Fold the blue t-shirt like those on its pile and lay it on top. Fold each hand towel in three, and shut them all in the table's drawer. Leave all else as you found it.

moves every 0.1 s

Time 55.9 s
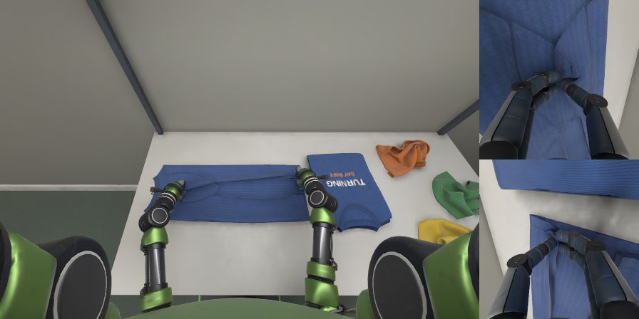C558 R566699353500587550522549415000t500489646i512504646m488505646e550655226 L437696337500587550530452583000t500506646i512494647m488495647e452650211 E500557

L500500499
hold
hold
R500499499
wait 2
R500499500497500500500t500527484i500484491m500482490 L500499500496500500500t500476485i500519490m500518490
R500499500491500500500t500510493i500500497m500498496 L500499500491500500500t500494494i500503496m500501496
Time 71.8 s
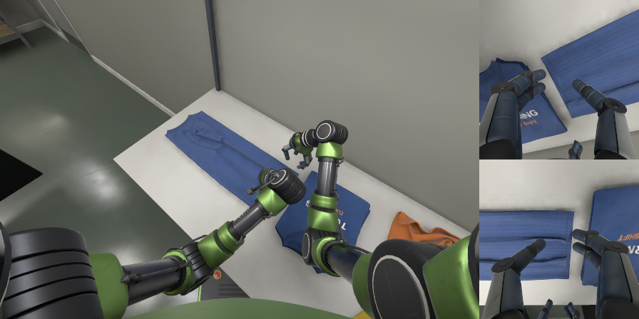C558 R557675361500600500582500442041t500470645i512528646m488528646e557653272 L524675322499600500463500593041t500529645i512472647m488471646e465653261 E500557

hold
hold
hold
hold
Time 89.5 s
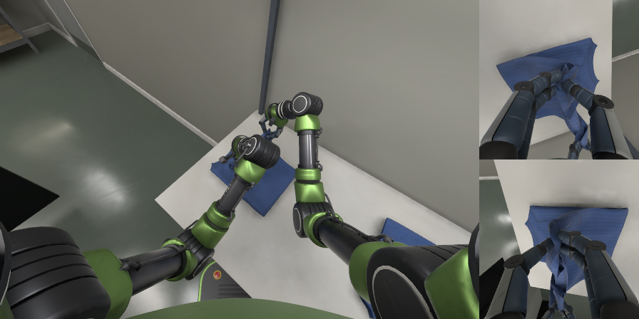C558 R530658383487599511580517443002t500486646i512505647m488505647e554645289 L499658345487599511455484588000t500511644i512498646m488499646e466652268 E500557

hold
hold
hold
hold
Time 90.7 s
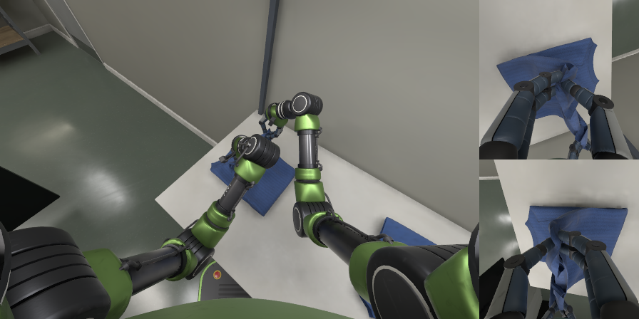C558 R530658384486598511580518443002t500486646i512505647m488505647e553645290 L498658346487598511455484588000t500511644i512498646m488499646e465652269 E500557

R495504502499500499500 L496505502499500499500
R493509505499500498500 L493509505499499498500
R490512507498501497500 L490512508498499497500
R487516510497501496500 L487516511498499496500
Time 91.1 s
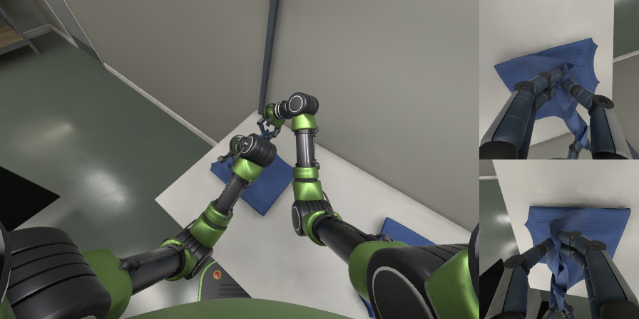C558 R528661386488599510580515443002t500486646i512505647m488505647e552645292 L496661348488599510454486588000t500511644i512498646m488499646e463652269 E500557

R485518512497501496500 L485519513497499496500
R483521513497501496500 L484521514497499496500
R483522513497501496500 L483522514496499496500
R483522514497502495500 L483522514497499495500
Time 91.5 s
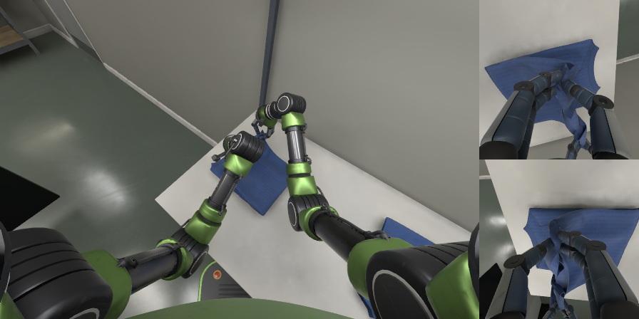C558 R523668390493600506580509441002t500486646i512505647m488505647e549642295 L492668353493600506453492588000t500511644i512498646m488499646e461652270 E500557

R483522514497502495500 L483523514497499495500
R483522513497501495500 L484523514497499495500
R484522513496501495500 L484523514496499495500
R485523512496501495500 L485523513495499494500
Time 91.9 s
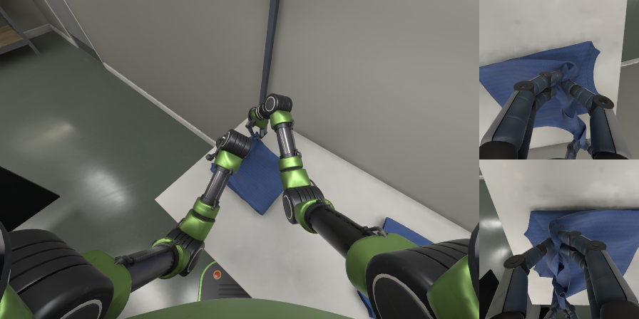C558 R518676395499600501580502440002t500486646i512506647m488505647e545639300 L486676358499600501451498587000t500511644i512498646m488499646e458653271 E500557

R485524512496501494500 L485524513495499493500
R486525511496501494500 L486525512494500493500
R486525511495501494500 L486526511494500492500
R487526510495501493500 L487526511493500491500
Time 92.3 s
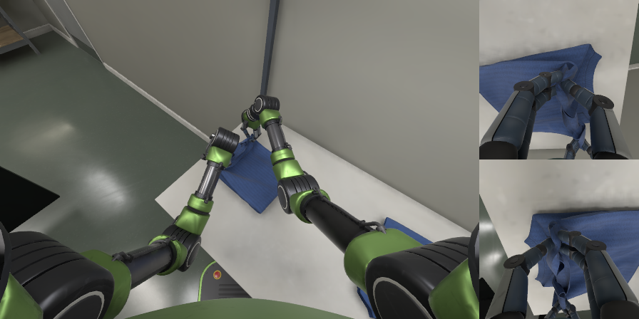C558 R513684399505600496579494439002t500486646i512506647m488505647e541633306 L482683361506600495451507587000t500511644i512498646m488499646e455652273 E500557

R487525510495501493500 L487526510493500491500
R489523508495500494500 L488523510494500492500
R491520507496500495500 L490520508495500493500
R493515505497500496500 L493515506496500495500
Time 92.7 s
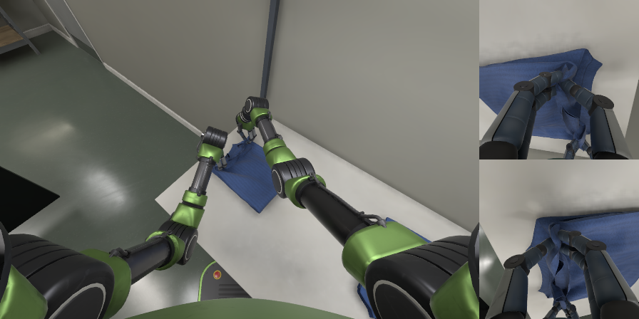C558 R509693402513598488577483439002t500486646i512506647m488505647e537623315 L478693365517598486453520586000t500511644i512498646m488499646e453651276 E500557

R495510503498501497500 L495511504497500496500
R497505501 L497506502
R499502499500500499500
hold
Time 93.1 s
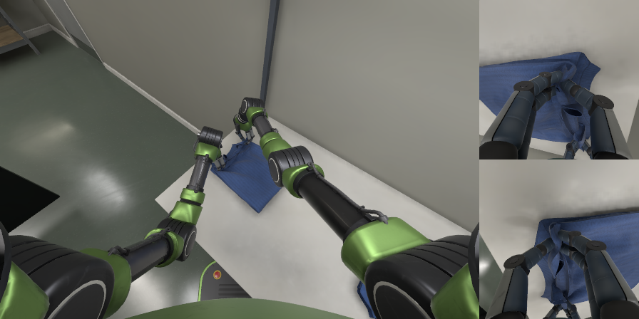C558 R508696403516598486576479439002t500486646i512506647m488505647e534617319 L477696367520597483453525585000t500511644i512498646m488499646e453651278 E500557

hold
hold
hold
R501498498
R502498498 L501500499
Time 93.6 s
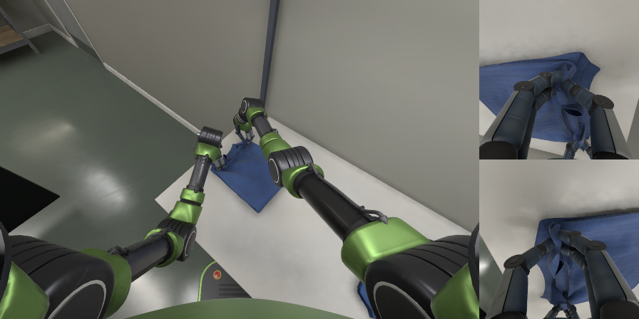C558 R508696403516598487577479439002t500486646i512506647m488505647e534617319 L477696367520597483453524585000t500511644i512498646m488499646e453651278 E500557

hold
hold
hold
R502500497 L502500498
R503500495 L504500497
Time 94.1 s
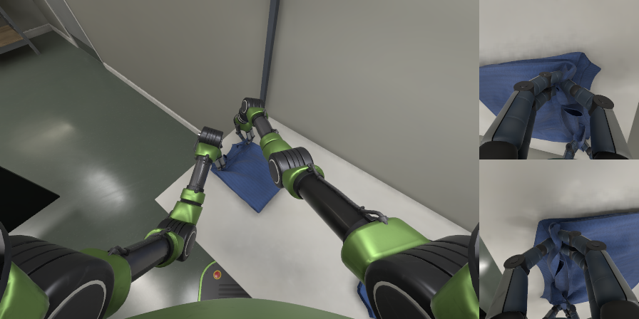C558 R509696403516598487577479439002t500486646i512506647m488505647e535618318 L477696366520597483453524585000t500511644i512498646m488499646e453651278 E500557

R505500494 L505501495
R506500494 L505501494
R506500494 L505501494
R505501494 L505501495
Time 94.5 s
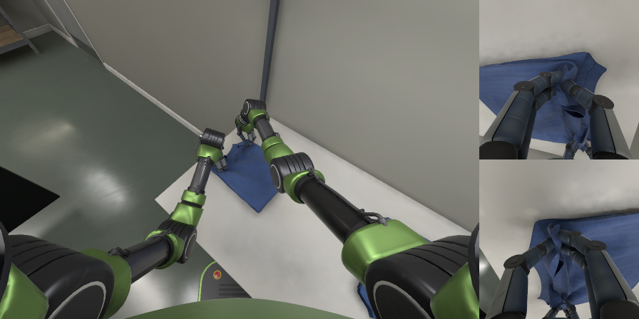C558 R510697402516598487577479439002t500486646i512506647m488505647e536621316 L479697365520597483453524585000t500511644i512498646m488499646e453651277 E500557

L504500496
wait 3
L500500499
hold
Rt500530483i500477487m500477487 Lt500475486i500519488
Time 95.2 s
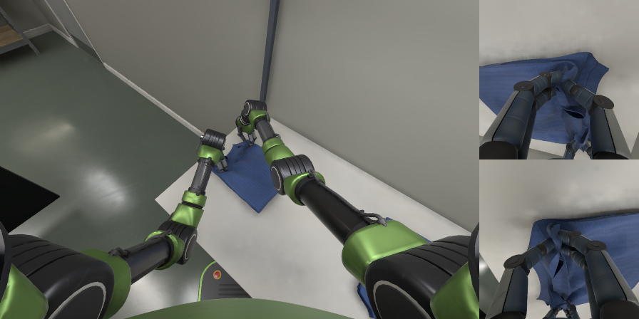C558 R511697401516598487577479439002t500486646i512506647m488505647e536623315 L480697364520597483453524585000t500511644i512498646m488499646e453651276 E500557

R501499498501500502500t500521489i500487492m500487492 L501499499502500502500t500484491i500510493m500510493
R501499498503500504500t500502497i500506498m500507498 L501499499504500505500t500502499i500490499m500490499
R502499498504500505500t500487500i500519499m500520499 L501499498506500506500t500516502i500478501m500476501
R501498498505500505500t500484501i500520500m500521500 L501498498506500507500t500519502i500476501m500475501
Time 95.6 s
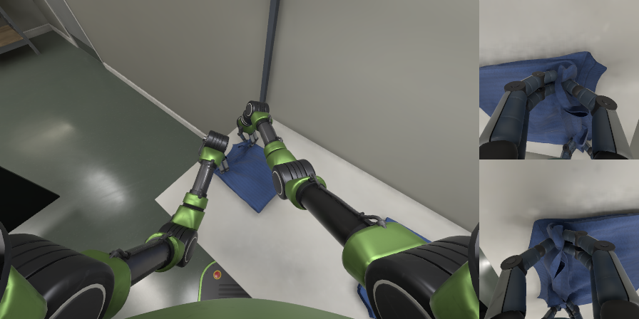C558 R511697401512599490577484439019t500481645i512517646m488517646e538625313 L480697364515598488452518586017t500519645i512484646m488485646e453652275 E500557

R501497498505500505500t500483501i500517500m500517500 L501498498506500507500t500519502
R501497499505500505500t500493500i500507500m500507500 L501497499506500507500t500509500i500492500m500492500
R501498499505500506500t500499500 L501498499506500507500t500501500i500498500
R501498498505500506500t500501500 L501498499506500507500t500499500
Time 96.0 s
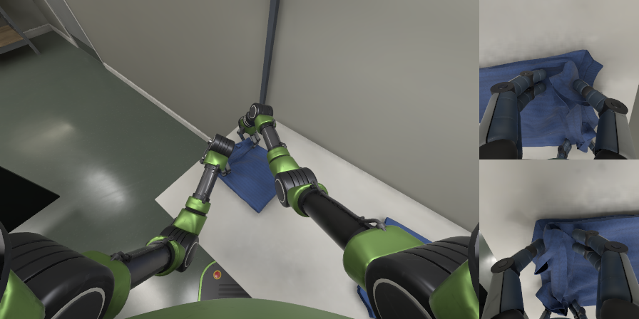C558 R511696401506600495578493438040t500470645i512528646m488528646e540630309 L480696364507600494451508587041t500530645i512473646m488473646e454653272 E500557

R501498498504500506500t500507499i500495500m500495500 L501499499506500507500t500493498i500505499m500505499
R501498498504500505500t500512497i500490498m500491498 L501499498505500506500t500488497i500509498m500509498
Rt500513497i500489498m500490498 L501499498504500504500t500486497i500511498m500511498
R500499499502500502500t500507499i500493499m500493499 Lt500492499i500507499m500507499
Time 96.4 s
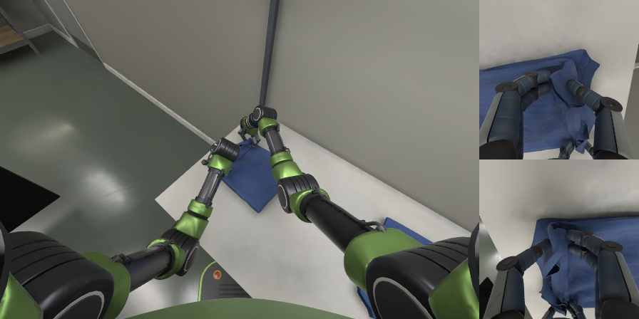C558 R511696401501600499578499438022t500481643i512520645m488520645e542634306 L480696364501600500451501587022t500520643i512480645m488480645e454653270 E500557

Rt500502500m500497500 L500499499t500498500m500503500
Rt500499501m500499501 Lt500501501i500501501m500501501
Rt500498501i500501501m500500501 Lt500502501i500500501m500500501
Rm500501501 Lt500502502i500499501m500499501
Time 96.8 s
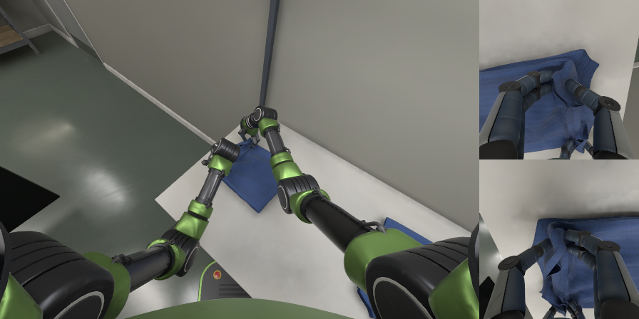C558 R511696401500600500578500438019t500481644i512518646m488518646e542634305 L480696364500600500451500587019t500519644i512483645m488483645e455653270 E500557

Rt500498501 Lt500502502
Rt500498501i500501501 Lt500502501i500499501m500499501
Rm500501501
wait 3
R499499499502500502500 L500499500502500502500
R499498500505500505500t500497501i500502500m500502500 L499498500505500505500t500503500i500497500m500498500
R499498500508500509500t500491501i500509500m500509500 L499497500509500508500t500509501i500490501m500490501
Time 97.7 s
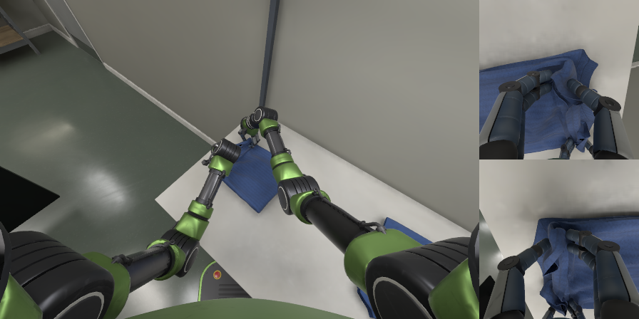C558 R511696401498600502578503438023t500479645i512519646m488519647e542635304 L480696365498600502451497587023t500521645i512481646m488481646e455653269 E500557

R499496500510500513500t500485501i500515500m500515500 L498497500513500511500t500514500i500484500m500484500
R498497500512500515500t500486500i500515500m500514500 L498497500515500512500t500513500i500485500m500485500
R497496501513500515500 L497497501515500512500
R495497503511500513500 L495497503513500510500
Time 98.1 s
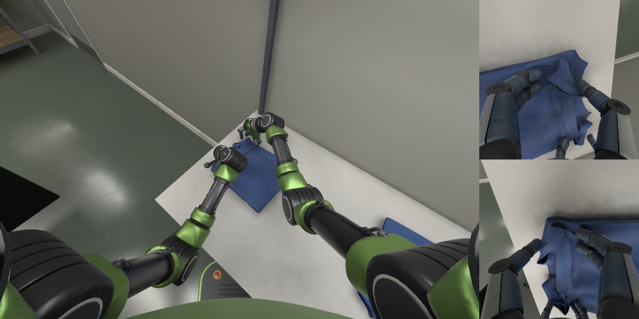C558 R509695402483597515576523440053t500464646i512534647m488534647e546640298 L479695365486597518452477585053t500536645i512466647m488466647e454655265 E500557

R492497506508500510500t500499500m500502500 L492497506510500508500
R488499509505500506500 L488499509506500505500
R486499511 L486500511
R485498511 L485499512
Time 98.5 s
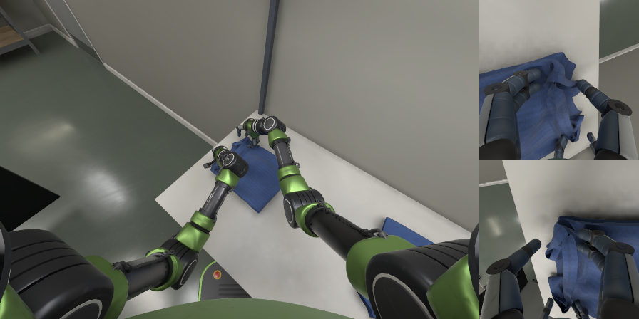C558 R506694405474594522574534442056t500463646i512536646m488535647e546641298 L475695369479594526455467583056t500537645i512464647m488464647e454655264 E500557

R486495510500500500500 L486496511500500500500
R490490507499500498500 L489490507498500499500
R494484504497500496500 L493484504497500497500
R497480501496500495500 L496480501496500496500
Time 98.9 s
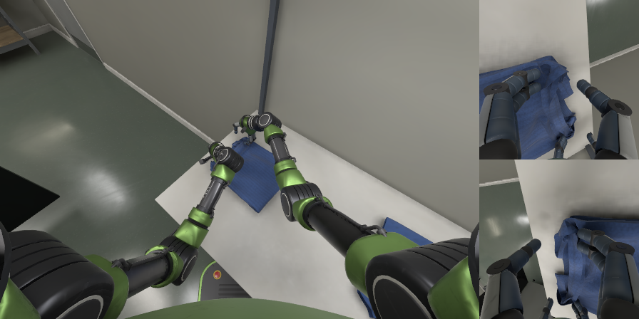C558 R503693408475594521574533442056t500463646i512536646m488535647e544638301 L472693371479595525454468583056t500537645i512464647m488464647e454654265 E500557

R499478500496500495500 L498479500495500496500
R500479499496500495500 L499479499495500496500
R500479499496500495500 L499480499495500496500
R500482499496501496500 L499482499496500496500
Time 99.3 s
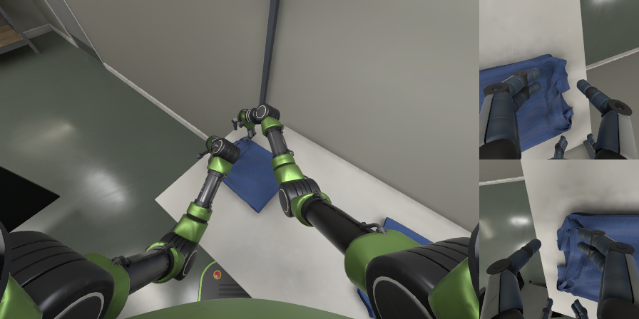C558 R502685409481597516576525440056t500463646i512536646m488535647e543635304 L471685372484597519453476585056t500537645i512464647m488464647e454654268 E500557

R500486499497501497500 L499486499497500497500
L500491499
R500495499
hold
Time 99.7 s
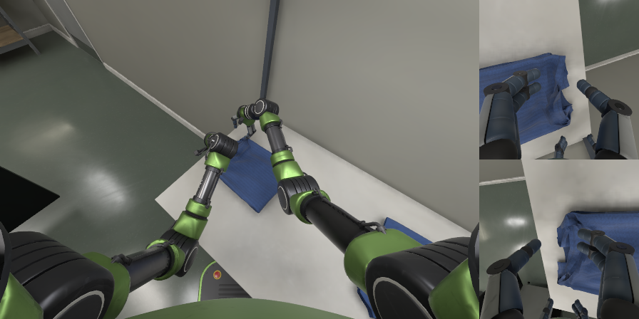C558 R502682408484598514576521439056t500463646i512536646m488535647e542634305 L471682372487598517452479585056t500537645i512464647m488464647e454653270 E500557

hold
hold
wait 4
R505499495 L504499495
R510499491500499499500 L509499490
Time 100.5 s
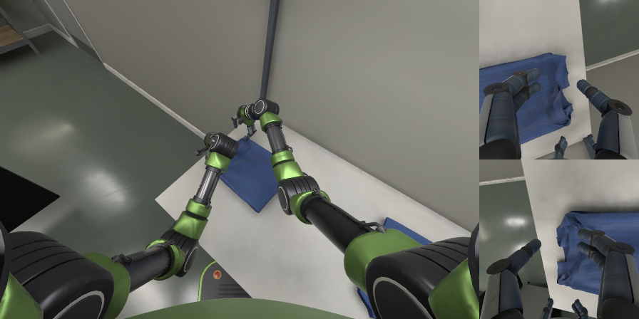C558 R503682408484598514576521439056t500463646i512536646m488535647e542634305 L471682371487598517452479585056t500537645i512464647m488464647e454653270 E500557

R517499485 L516499484
R523499480 L522499479499499499500
R530499473499499500500 L528499473
R535499469 L533499468
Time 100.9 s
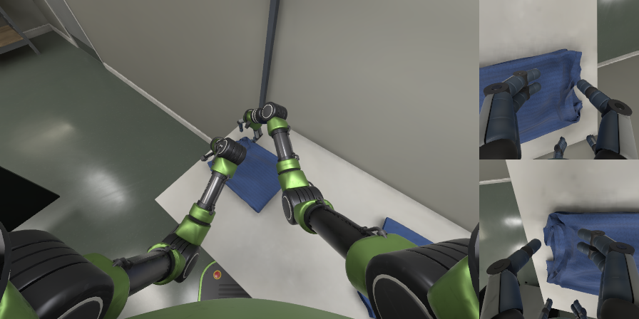C558 R511682401485598513577520440056t500463646i512536646m488535647e545639299 L479682364488598516451480585056t500537645i512464647m488464647e455654267 E500557

R538500466499498499500 L537500464500500499500
R539500465 L538500463500499499500
R540500465499498499500 L538500463500499498500
R540499465 L538499464
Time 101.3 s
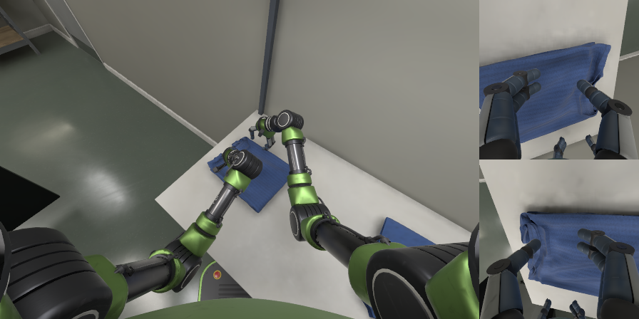C558 R524682390485598513578520441056t500463646i512536646m488535647e551646289 L492682352489598516450480584056t500537645i512464647m488464647e456655262 E500557

R539500465498499499500 L538500464499499498500
R539500465498499499500 L538500464
R539501466498498499500 L538500464499499498500
R539501466 L538501464
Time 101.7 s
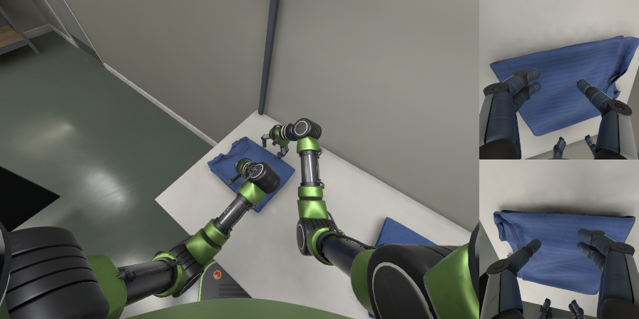C558 R538682378485598511579518442056t500463646i512536646m488535647e555651279 L505682340490598516449481584056t500537645i512464647m488464647e458655260 E500557

R540504466 L537504464
R539506467499499499500 L535507465
R534510471 L530511469
R528512476 L525513474
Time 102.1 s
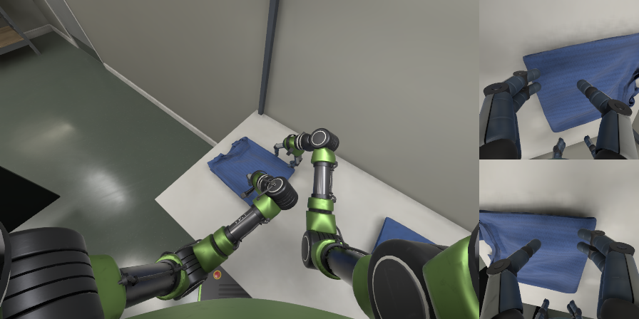C558 R550685368486598510580518443056t500463646i512536646m488535647e558654270 L516685329490598516449482584056t500537645i512464647m488464647e461655258 E500557

R521513482 L518513480
R515510487 L513510486
R508506492500500500500 L507506492
L503502496
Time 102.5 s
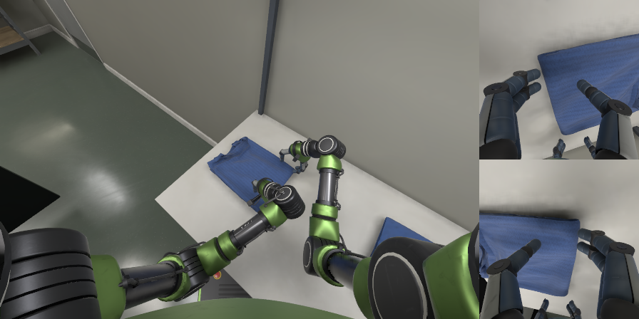C558 R555688364486598510580517443056t500463646i512536646m488535647e559655266 L521688325490598515449482584056t500537645i512464647m488464647e463655257 E500557

hold
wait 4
L498499499
R498500500
hold
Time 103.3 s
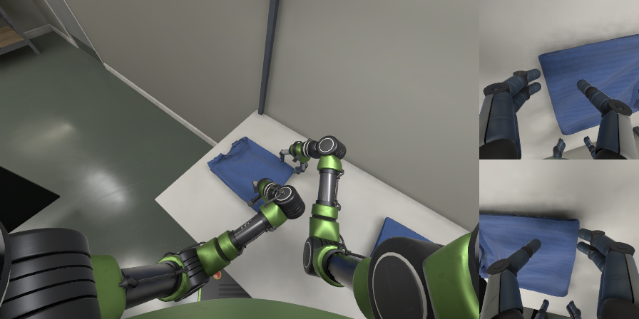C558 R555688364486598510580517443056t500463646i512536646m488535647e559655266 L521688324491598515449482584056t500537645i512464647m488464647e463655257 E500557

hold
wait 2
R500501499 L499502499500499500500
R500503498 L499504499
R500506498500501500500 L500507499
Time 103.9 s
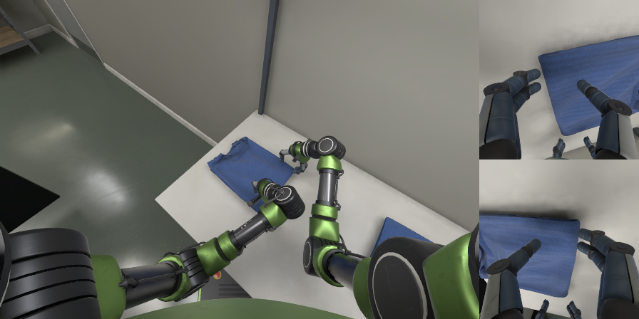C558 R555689364486598510580517443056t500463646i512536646m488535647e559655266 L520689324490598515448482584056t500537645i512464647m488464647e463655257 E500557

R499509498 L500510499500498499500
R499513498500502500500 L500513499
R500515498500502500500 L499515499500497500500
R500517498500502500500 L499517499500497500500
